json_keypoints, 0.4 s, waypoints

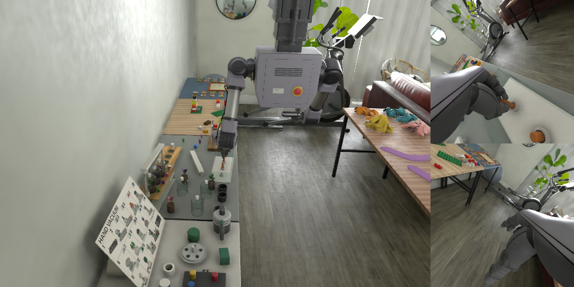R 619 -250 203, 0 0 -100, 100 0 0, 96, tips 15 -12 123, 26 105 124, 5 106 125, -16 106 122, -40 102 103. L 267 282 61, 7 10 -99, -92 40 -3, 4, tips 15 -37 124, 21 -56 125, 5 -54 125, -12 -42 56, -28 -40 51. Base. Camera -1537 257 1092, 89 4 -46, 5 -100 1
{"right": {"points": [619.5, -249.9, 323.0, 561.5, -249.9, 203.0, 677.5, -249.9, 203.0], "thumb": [15.0, -12.1, 123.1], "index": [25.9, 105.4, 124.4], "middle": [5.0, 106.3, 125.3], "ring": [-16.1, 106.2, 121.7], "little": [-39.7, 102.0, 103.2]}, "left": {"points": [257.8, 269.9, 179.8, 255.9, 286.5, 60.3, 277.4, 277.1, 61.0], "thumb": [14.7, -36.5, 123.9], "index": [21.2, -56.1, 124.8], "middle": [5.0, -54.0, 124.8], "ring": [-11.7, -41.8, 56.1], "little": [-27.6, -39.7, 51.3]}, "base": [0.0, 0.0, 0.000]}

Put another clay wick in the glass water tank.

{"left": {"points": [258.2, 270.7, 170.4, 257.7, 285.9, 51.0, 276.0, 277.9, 51.5], "thumb": [15.7, -48.9, 119.9], "index": [20.3, -49.4, 122.2], "middle": [5.0, -47.9, 121.8], "ring": [-11.5, -41.9, 56.1], "little": [-27.3, -39.2, 52.0]}, "base": [-0.3, 0.3, 0.000]}
